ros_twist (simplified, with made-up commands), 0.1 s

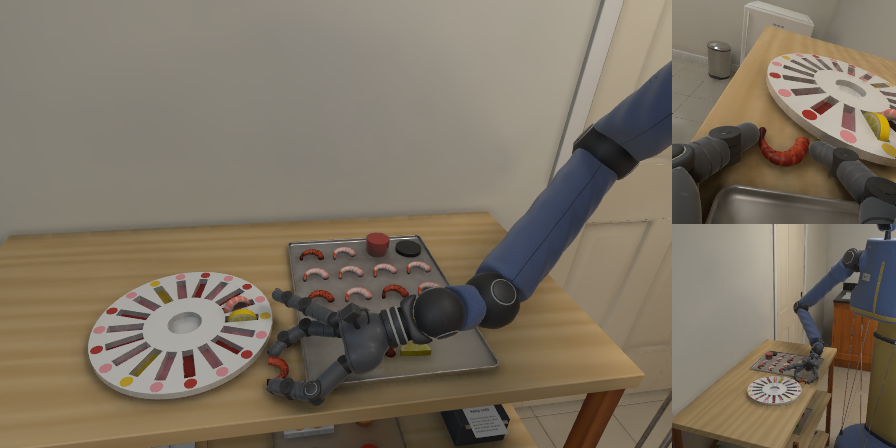R 635 -41 21, 79 50 -35, 58 -79 18, 94, tips 0 -35 175, 15 126 155, -15 37 179. Base. Camera 343 381 567, 37 -79 -49, -89 -45 3

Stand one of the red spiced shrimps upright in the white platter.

twist: {linear: {x: 0.000, y: 0.000, z: 0.000}, angular: {x: 0.00, y: 0.00, z: 0.00}}
gripper: {position: 0.076}
thumb: {thumb_x: 0.000, thumb_y: 0.010, thumb_z: 0.000}
index: {index_x: 0.000, index_y: 0.000, index_z: 0.000}
middle: {middle_x: 0.000, middle_y: -0.025, middle_z: -0.005}
cmd_vel: {linear: {x: 0.000, y: 0.000}, angular: {z: 0.00}}
